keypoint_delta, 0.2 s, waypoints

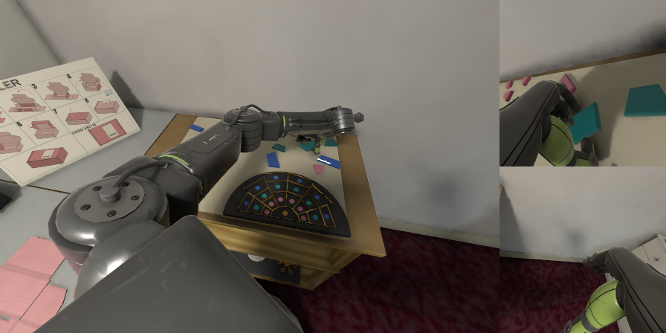R 494 281 133, 0 100 0, 70 0 72, 96, tips 15 -12 123, 21 106 124, 4 106 125, -13 107 122, -28 104 102. L 230 526 559, 0 100 0, 41 0 -91, 26, tips 16 -18 106, 16 -75 107, 6 -44 74, -10 -40 67, -22 -40 60. Base. Head 44 49. Camera 538, 0 75 66, 100 0 0

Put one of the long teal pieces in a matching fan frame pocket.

R500500500500500500500499500 L500501499498501506503501495t500496500i500505500m500500500r500501499l500500500 B500500500
